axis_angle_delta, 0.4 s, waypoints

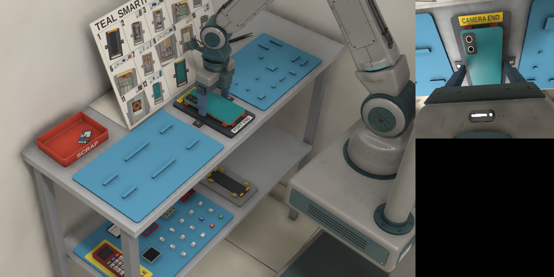R 489 126 35, -1 0 -100, 7 -100 0, 88. Base. Camera -347 1124 1134, 47 -55 -69, -74 -67 4

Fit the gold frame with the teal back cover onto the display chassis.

position: 0.0 0.0 1.1; rotation: -0.20 -0.23 0.95 0.2
base: 0.0 0.0 0.0
